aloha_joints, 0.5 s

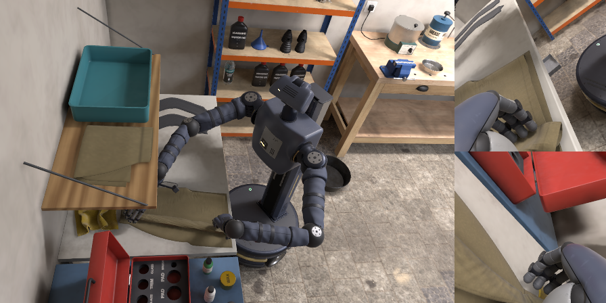R joints 76 14 -73 53 54 -40 -4, 792 -62 829, 41 -13 -90, 70 67 23, 40, tips 15 19 124, 21 74 125, 4 75 125, -13 75 122, -28 77 109. L joints 74 49 -72 88 114 -86 -75, 500 201 825, 1 1 -100, 38 93 1, 41, tips 15 -19 124, 21 -75 125, 4 -75 125, -12 -75 122, -28 -77 109. Torso joints 552. Base. Camera 1112 750 2204, -47 -49 -73, -80 58 13
[1.288, 0.856, -1.249, 1.544, 1.993, -1.493, -1.303, 0.42, 0.015, -0.019, 0.124, 0.021, -0.075, 0.125, 0.004, -0.075, 0.125, -0.012, -0.075, 0.122, -0.028, -0.077, 0.109, 1.332, 0.250, -1.282, 0.927, 0.934, -0.704, -0.075, 0.42, 0.015, 0.019, 0.124, 0.021, 0.074, 0.125, 0.004, 0.075, 0.125, -0.013, 0.075, 0.122, -0.028, 0.077, 0.109, 0.552, 0.000, 0.000, 0.000]

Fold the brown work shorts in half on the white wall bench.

[1.336, 0.854, -1.268, 1.510, 1.896, -1.550, -1.336, 0.42, 0.015, -0.019, 0.124, 0.021, -0.075, 0.125, 0.004, -0.074, 0.125, -0.012, -0.075, 0.121, -0.028, -0.077, 0.109, 1.303, 0.198, -1.250, 0.865, 0.877, -0.571, -0.028, 0.42, 0.015, 0.019, 0.124, 0.021, 0.074, 0.125, 0.004, 0.075, 0.125, -0.013, 0.075, 0.122, -0.027, 0.076, 0.109, 0.552, 0.000, 0.000, 0.000]
